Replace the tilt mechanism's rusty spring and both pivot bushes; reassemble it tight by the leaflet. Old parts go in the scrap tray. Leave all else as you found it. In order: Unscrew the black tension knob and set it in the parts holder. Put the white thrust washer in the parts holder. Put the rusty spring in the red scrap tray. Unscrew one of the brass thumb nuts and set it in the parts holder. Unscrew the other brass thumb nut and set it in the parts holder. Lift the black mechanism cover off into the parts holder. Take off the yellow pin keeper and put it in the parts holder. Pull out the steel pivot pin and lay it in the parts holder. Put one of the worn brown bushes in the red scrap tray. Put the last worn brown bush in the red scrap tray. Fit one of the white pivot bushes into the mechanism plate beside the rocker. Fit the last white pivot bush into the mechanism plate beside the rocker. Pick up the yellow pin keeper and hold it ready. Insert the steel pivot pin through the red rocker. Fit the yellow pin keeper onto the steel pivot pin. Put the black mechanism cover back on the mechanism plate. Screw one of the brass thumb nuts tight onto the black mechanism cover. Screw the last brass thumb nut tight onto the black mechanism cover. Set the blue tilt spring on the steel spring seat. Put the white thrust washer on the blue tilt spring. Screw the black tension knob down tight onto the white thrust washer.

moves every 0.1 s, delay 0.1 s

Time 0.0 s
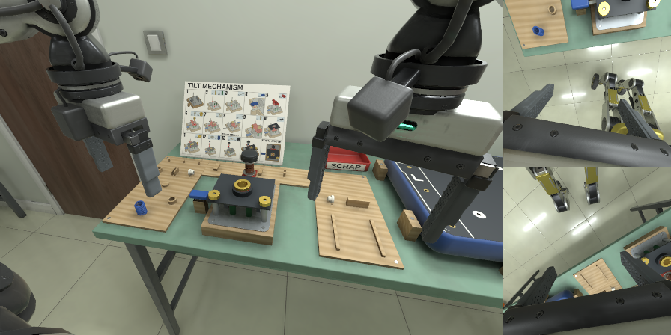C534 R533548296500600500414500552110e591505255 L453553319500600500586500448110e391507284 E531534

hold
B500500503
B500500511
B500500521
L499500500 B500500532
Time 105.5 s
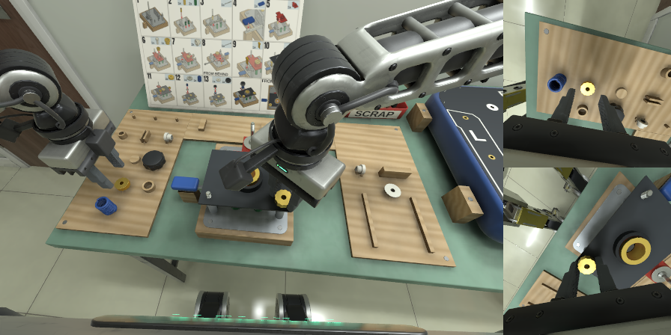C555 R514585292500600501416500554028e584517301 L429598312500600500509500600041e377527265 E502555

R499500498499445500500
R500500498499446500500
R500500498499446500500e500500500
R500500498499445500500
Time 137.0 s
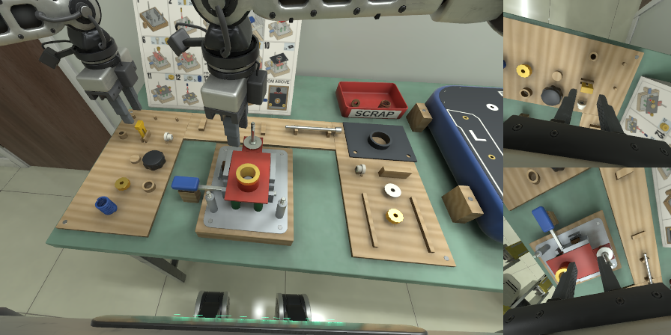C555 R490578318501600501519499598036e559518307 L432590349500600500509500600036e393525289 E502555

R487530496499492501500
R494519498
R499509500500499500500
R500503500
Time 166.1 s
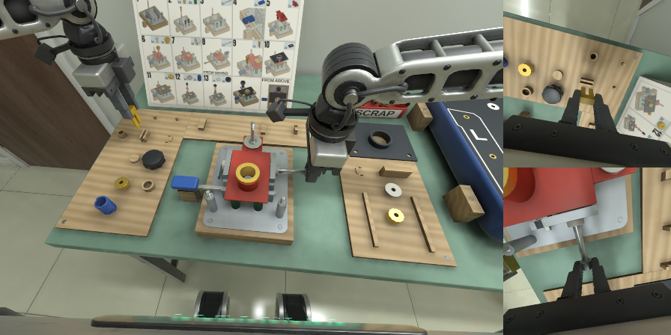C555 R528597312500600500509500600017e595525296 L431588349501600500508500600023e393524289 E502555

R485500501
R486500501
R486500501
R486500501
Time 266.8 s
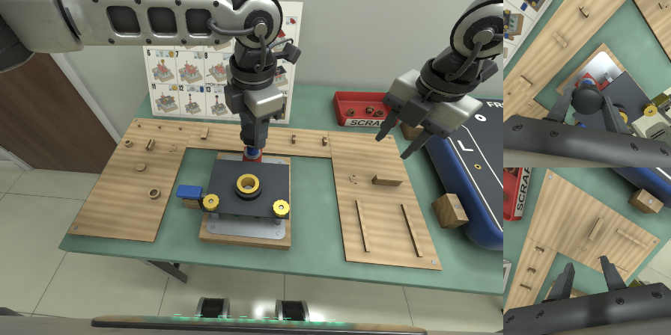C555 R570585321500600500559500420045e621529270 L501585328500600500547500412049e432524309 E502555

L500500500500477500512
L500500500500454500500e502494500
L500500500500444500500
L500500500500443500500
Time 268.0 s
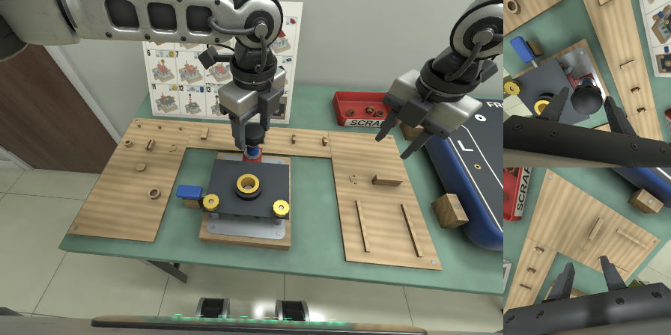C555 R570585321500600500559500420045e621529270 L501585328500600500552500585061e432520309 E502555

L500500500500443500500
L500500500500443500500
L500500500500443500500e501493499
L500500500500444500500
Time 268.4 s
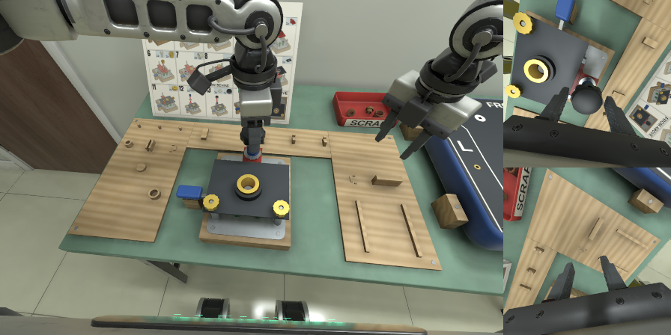C555 R570586321500600500559500420045e621529270 L501586328500600500471500596061e433519309 E502555

L500500500500444500500
L500500500500443500500
L500500500500443500500
L500500500500443500500
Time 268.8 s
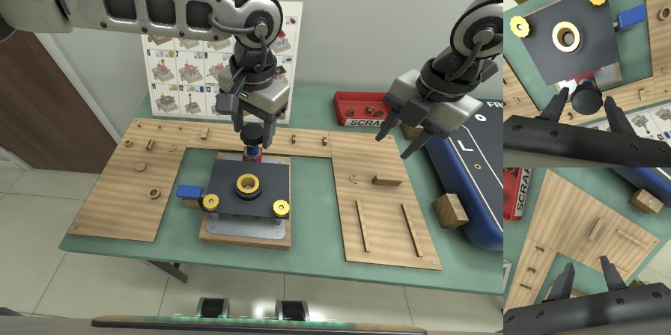C555 R570585321500600500559500420045e621529270 L501585328500600500410500543061e433516308 E502555

L500500500500443500500e503492499
L500500500500451500460
L500500500500490500460
L500500500500532500460
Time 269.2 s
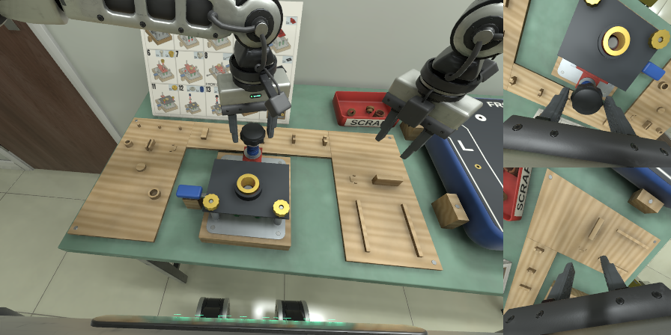C555 R570585321500600500559500420045e621529270 L501585328501600500404500473051e434514308 E502555

L500500500500553500490
L500500500500557500490
L500500500500557500490
L500500500500557500500
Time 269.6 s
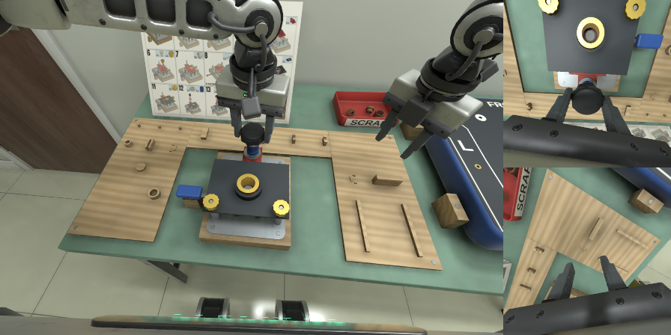C555 R570585321500600500559500420045e621529270 L501585328500600500411500546050e433517308 E502555

L500500500500557500500
L500500500500556500500e499501500
L500500500500556500500
L500500500500557500500
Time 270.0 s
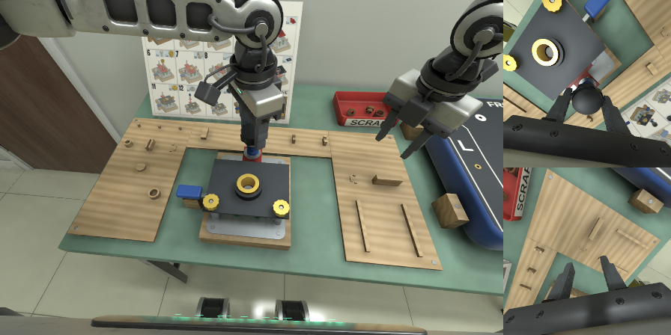C555 R570585321500600500559500420045e621529270 L501585328500600500474500596050e433519309 E502555

L500500500500557500500
L500500500500557500500
L500500500500557500500
L500500500500557500500
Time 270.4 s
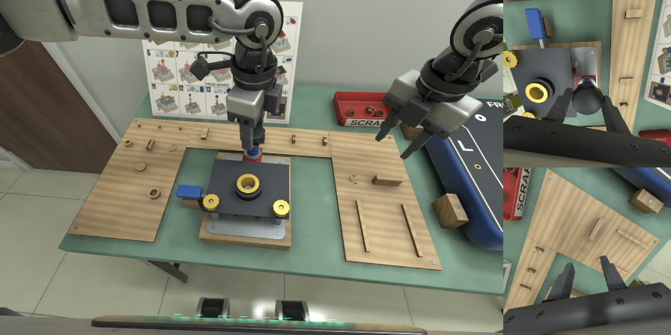C555 R570585321500600500559500420045e621529270 L501585328500600500554500584050e432521309 E502555

L500500500500557500500
L500500500500557500500
L500500500500557500500e500500500
L500500500500557500500
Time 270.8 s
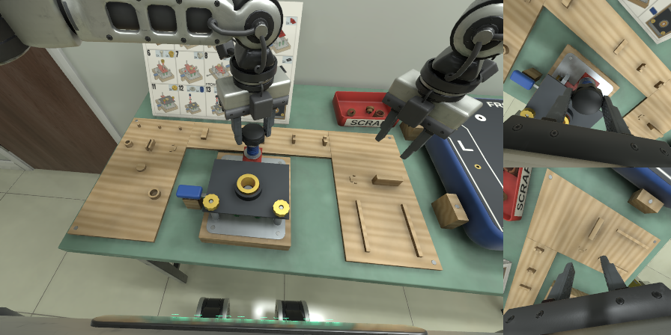C555 R570585321500600500559500420045e621529270 L501585328500600500599500515050e432522309 E502555

L500500500500556500500
L500500500500556500500
L500500500500557500500
L500500500500553500500
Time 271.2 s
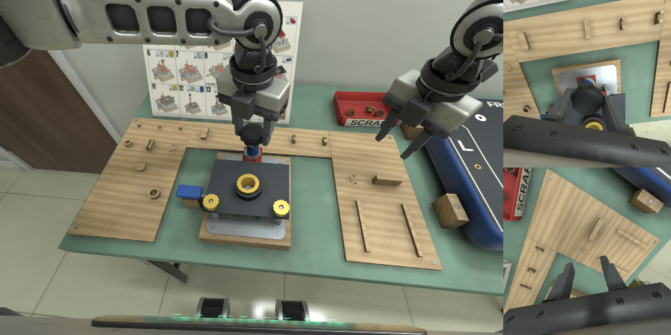C555 R570585321500600500559500420045e621529270 L501585328500600500578500437050e432523309 E502555

L500500500500534500500
hold
hold
hold
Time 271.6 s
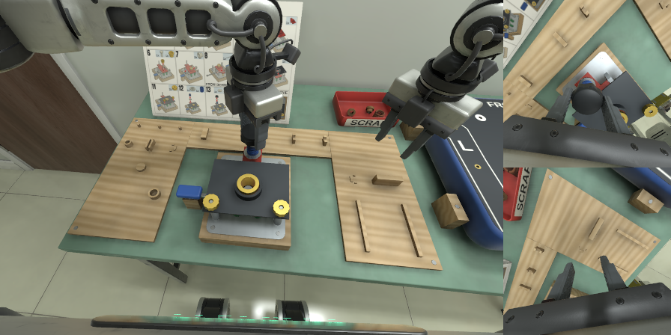C555 R570585321500600500559500420045e621529270 L501585328501600500547500412050e432524309 E502555

L500500500500477500511
L500500500500454500500e502495500
L500500500500444500500
L500500500500443500500
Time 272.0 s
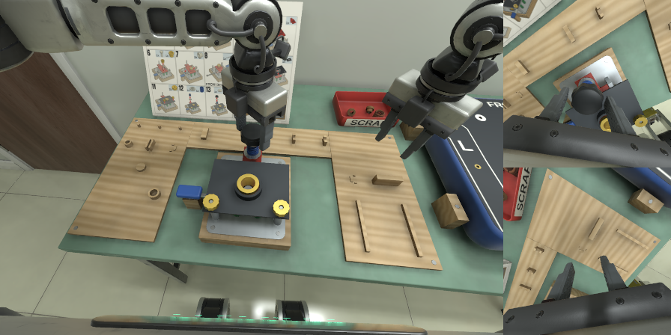C555 R570585321500600500559500420045e621529270 L501585328500600500579500439061e432522309 E502555

L500500500500443500500
L500500500500443500500
L500500500500443500500
L500500500500444500500
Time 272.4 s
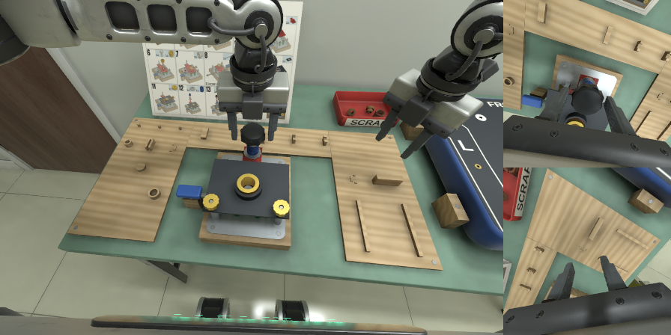C555 R570585321500600500559500420045e621529270 L501585328500600500598500519061e432522309 E502555

L500500500500444500500e502495500
L500500500500443500500
L500500500500443500500
L500500500500443500500
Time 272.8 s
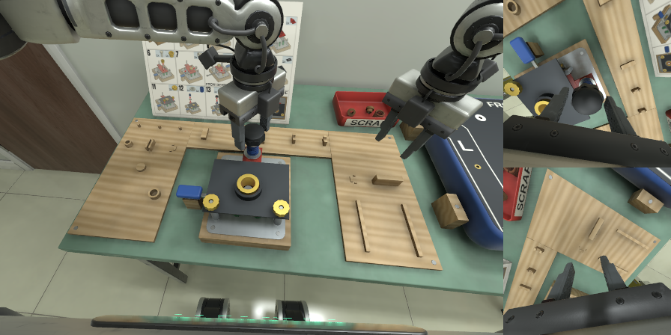C555 R570585321500600500559500420045e621529270 L501586328500600500552500585061e432520309 E502555

L500500500501443500500
L500500500501443500500e500493499
L500500500500444500500
L501500500500444500500
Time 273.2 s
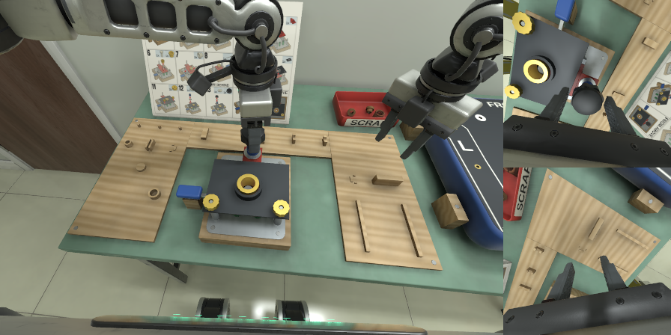C555 R570585321500600500559500420045e621529270 L501586328500600500471500596061e433518309 E502555

L500500500500443500500
L500500500500443500500
L500500500500443500500
L500500500500443500500e502492499
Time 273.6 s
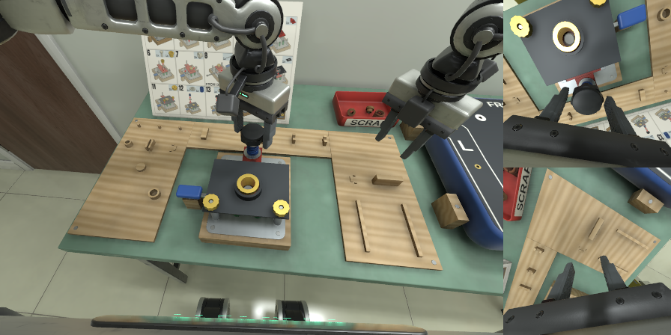C555 R570585321500600500559500420045e621529270 L501586328500600500410500543061e433517308 E502555

L500500500501443500500
L500500500501451500460
L500500500500490500460
L500500500499532500460
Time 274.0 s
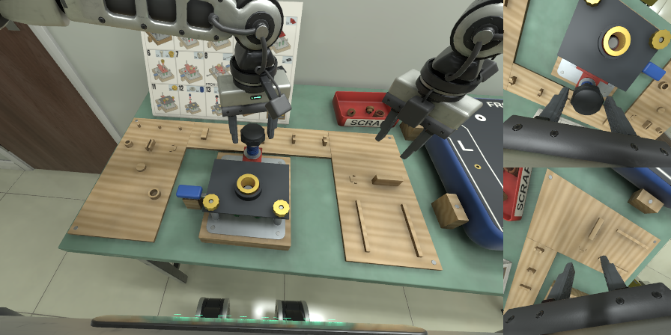C555 R570585321500600500559500420045e621529270 L501586328500600501404500473050e434515308 E502555

L500500500499553500490
L500500500500557500490
L500500500500557500490
L500500500500557500500
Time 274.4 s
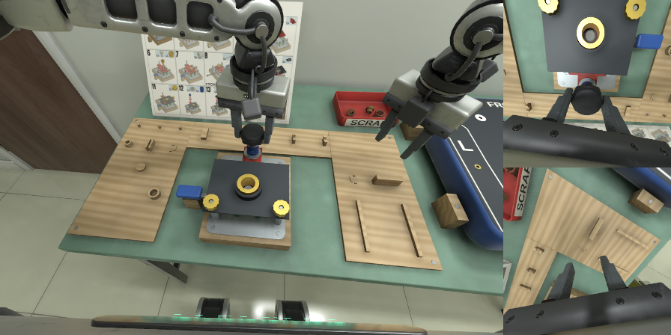C555 R570585321500600500559500420045e621529270 L501586328500600500411500545049e433517308 E502555

L500500500500557500500
L500500500500557500500
L500500500500557500500e500500500
L500500500500556500500
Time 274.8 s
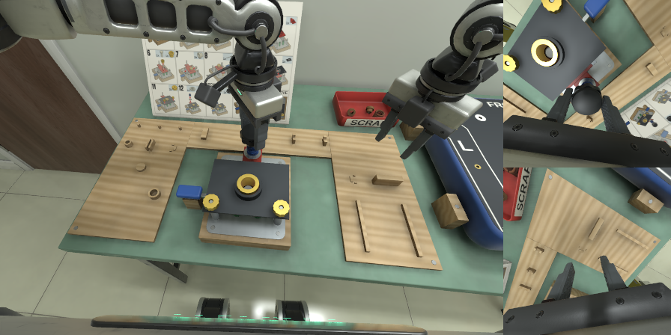C555 R570585321500600500559500420045e621529270 L501586328500600500474500597049e433519309 E502555

L500500500500556500500
L500500500500557500500
L500500500500557500500
L500500500500557500500
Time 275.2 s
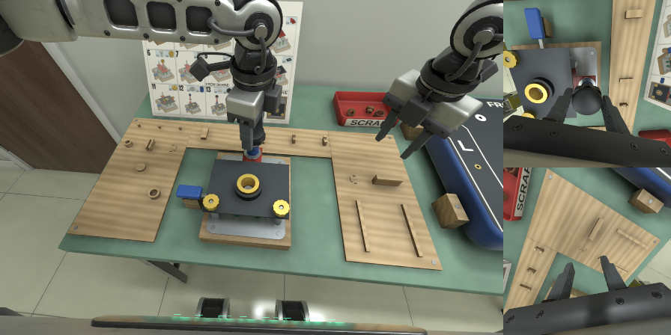C555 R570585321500600500559500420045e621529270 L501586328500600500554499584049e432521309 E502555

L500500500500557501500
L500500500500557501500
L500500500500557501500
L500500500500557501500
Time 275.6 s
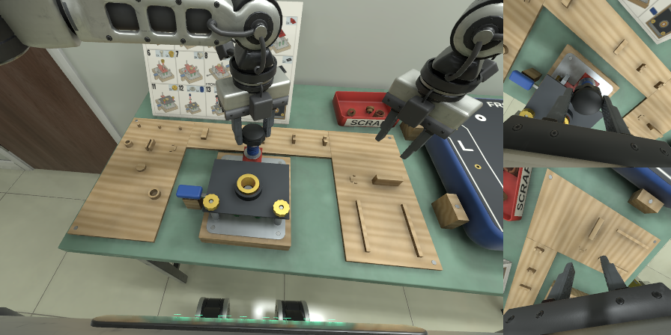C555 R570585321500600500559500420045e621529270 L501586328501600500599499516049e432523309 E502555

L500500500500557501500
L500500500500557501500e501499500
L500500500500557501500
L500500500500553501500
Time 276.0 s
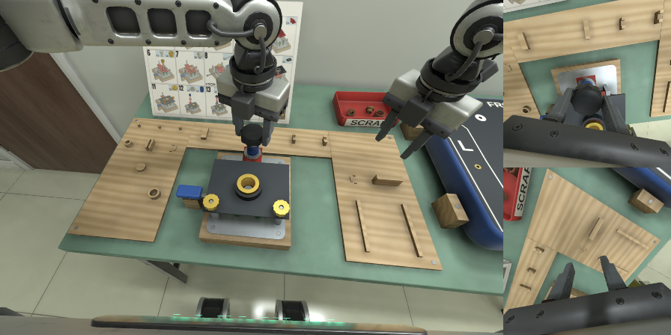C555 R570585321500600500559500420045e621529270 L501586328501600500578499437049e432523309 E502555

L500500500500533501500
L500500500500512501500
hold
hold
